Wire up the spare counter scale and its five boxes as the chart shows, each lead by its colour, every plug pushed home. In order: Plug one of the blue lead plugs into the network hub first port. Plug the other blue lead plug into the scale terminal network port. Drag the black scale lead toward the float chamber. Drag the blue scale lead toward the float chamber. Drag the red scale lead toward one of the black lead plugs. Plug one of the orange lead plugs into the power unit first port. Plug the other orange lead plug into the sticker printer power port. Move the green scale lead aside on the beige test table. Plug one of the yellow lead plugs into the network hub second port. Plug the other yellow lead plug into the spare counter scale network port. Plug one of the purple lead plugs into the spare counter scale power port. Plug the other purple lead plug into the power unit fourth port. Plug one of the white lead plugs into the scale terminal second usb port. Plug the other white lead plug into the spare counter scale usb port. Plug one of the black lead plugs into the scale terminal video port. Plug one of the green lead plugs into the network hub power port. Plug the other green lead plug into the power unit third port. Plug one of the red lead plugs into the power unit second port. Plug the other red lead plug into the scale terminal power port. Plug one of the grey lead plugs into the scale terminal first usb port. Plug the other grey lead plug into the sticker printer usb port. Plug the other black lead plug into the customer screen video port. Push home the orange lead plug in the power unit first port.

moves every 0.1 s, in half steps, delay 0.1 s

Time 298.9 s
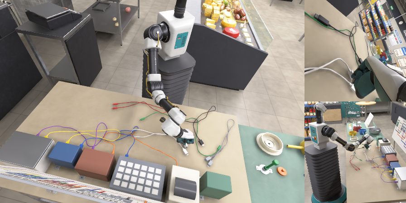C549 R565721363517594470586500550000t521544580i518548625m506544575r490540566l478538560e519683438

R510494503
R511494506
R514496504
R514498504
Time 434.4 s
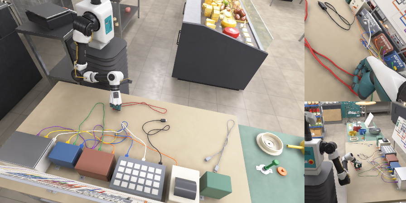C549 R457728430489599497525500403000t516538605i519554609m507544566r490542559l479541553e385702485

Rm500500498
Rt501501500i501498499m500499500r500499500l500499500
Rt500499500i500501500m500499501r500499501l500499501
Rt500497500i500503500m500500502
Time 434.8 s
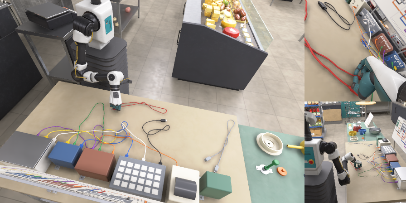C549 R457728430488599497525500403000t516538605i519555609m507544565r490541558l478540553e385702485

Rt500494502i499505500
Rt501491502i499507499m500500504r500500503l501500502
Rt502491503m500499505r500499504l500500502
Rt503491503m499500506r500499504l501498503
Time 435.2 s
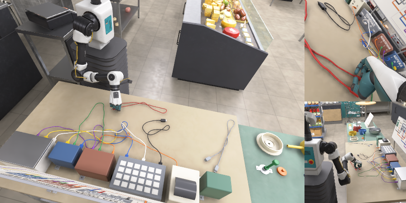C549 R457728429489599497525500403004t516533605i518561608m507544568r490541560l479540554e385702485

R497508504t503493502r500499505l501498503
R495494505t503495502m500500503r500500502l501499503
R493478509498500502500t503498501r500500502
R488456516495500507500t502500501m500500501r500500501l500500501
